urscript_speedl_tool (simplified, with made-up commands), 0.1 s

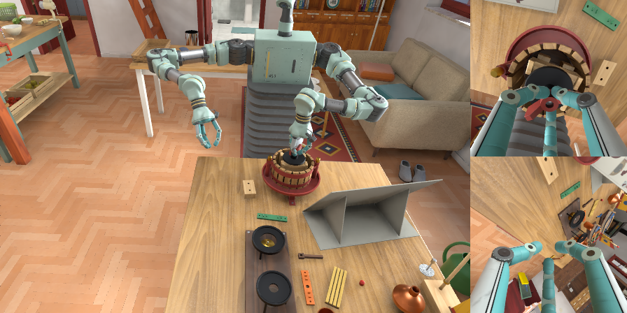R -80 681 962, 30 77 -57, 36 -64 -68, 24, tips 0 -20 146, 17 10 146, -17 10 147. L 285 741 1008, 0 100 -3, -66 -3 -75, 20, tips 0 13 148, 11 -1 142, -28 -11 148. Base. Camera 940, 2 61 79, 100 -3 0

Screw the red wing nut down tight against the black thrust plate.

right: speedl(in_tool([0.000, 0.000, 0.000, 0.00, 0.00, 0.00]), a=5)
right: rq_move(212)
right: set_thumb([0.000, 0.000, 0.000])
right: set_index([0.000, 0.000, 0.000])
right: set_middle([0.000, 0.000, 0.000])
left: speedl(in_tool([0.000, 0.000, 0.000, 0.00, 0.00, 0.00]), a=5)
left: rq_move(210)
left: set_thumb([0.000, 0.015, -0.002])
left: set_index([0.012, -0.007, 0.005])
left: set_middle([-0.017, -0.011, 0.001])
set_base([0.000, 0.000, 0.00])
